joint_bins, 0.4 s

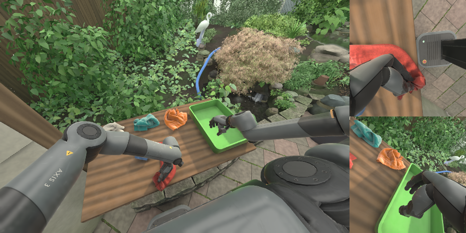R joints 45 108 -97 123 0 -18 100, 440 -400 174, 0 0 -100, 100 0 0, 45, tips 16 16 124, 26 77 125, 6 78 125, -15 78 121. L joints 80 5 -115 83 96 -67 34, 324 -17 38, -47 73 -50, -27 42 87, 2, tips 17 -33 124, 24 -50 125, 6 -53 124, -13 -48 121. Torso joints 771. Base. Camera 125 -28 745, 64 -23 -73, -33 -94 0

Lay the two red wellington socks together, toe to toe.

128 128 128 127 127 129 129 120 128 128 128 128 128 128 128 128 128 128 128 128 129 129 127 130 126 130 131 0 128 128 128 128 128 128 128 128 128 128 128 128 128 128 128 128
